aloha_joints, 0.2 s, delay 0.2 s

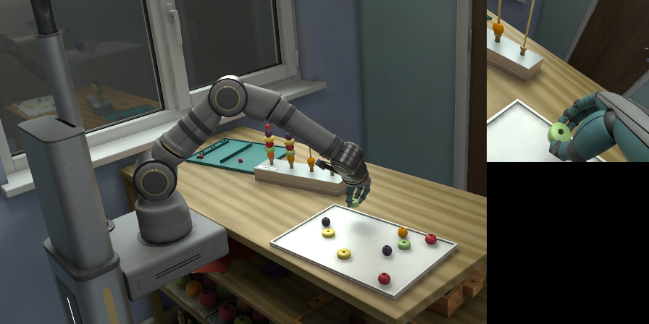R joints 32 43 -12 88 64 52 -81, 508 -221 69, -3 30 -95, 100 9 0, 22, tips 13 21 104, 20 56 105, 5 55 105. Torso joints 527. Base. Camera -477 -1148 746, 53 76 -37, 79 -61 -12
[0.553, 0.748, -0.210, 1.538, 1.111, 0.901, -1.419, 0.27, 0.013, 0.021, 0.104, 0.020, 0.056, 0.105, 0.005, 0.055, 0.105, 0.527, 0.000, 0.000, 0.000]

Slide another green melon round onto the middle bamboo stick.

[0.318, 0.544, -0.239, 1.639, 1.045, 0.826, -1.171, 0.08, 0.014, 0.034, 0.101, 0.019, 0.049, 0.104, 0.005, 0.049, 0.103, 0.528, 0.000, 0.000, 0.000]
